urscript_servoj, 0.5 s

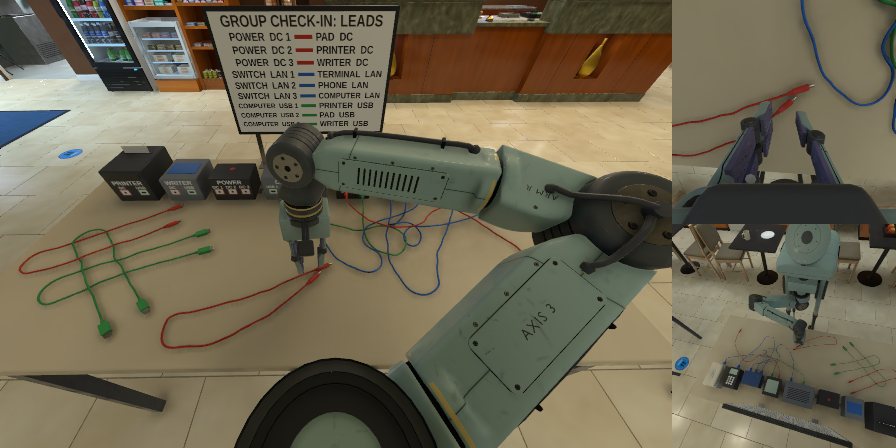R joints 63 109 -72 134 116 -89 68, 539 54 875, 0 1 -100, 11 -99 -1, 30. Torso joints 564. Base. Head 0 46. Camera 237 0 1295, 70 0 -72, 0 -100 0
servoj([1.0966, 1.8978, -1.2511, 2.3385, 2.0268, -1.5562, 1.1866])
rq_move(190)
set_torso([0.564])
set_base([0.000, 0.000, 0.0000])
set_head([-0.0013, 0.8010])

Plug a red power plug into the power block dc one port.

servoj([1.5139, 1.8706, -1.2594, 2.3147, 1.9957, -1.5893, 1.6474])
set_head([0.0006, 0.8008])
